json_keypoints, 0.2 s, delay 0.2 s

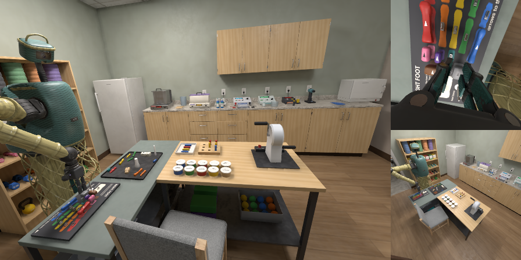R 461 -357 90, 0 -1 -100, -99 11 0, 24. Base. Camera 1313 -1060 712, -16 93 -33, 99 15 -6
{"arm": {"points": [461.2, -355.9, 210.0, 483.1, -359.2, 90.0, 439.0, -354.4, 90.0]}, "base": [0.0, 0.0, 0.000]}

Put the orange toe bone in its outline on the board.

{"arm": {"points": [523.0, -278.1, 214.5, 545.2, -280.7, 94.6, 501.1, -275.4, 94.5]}, "base": [-0.1, 0.0, 0.000]}
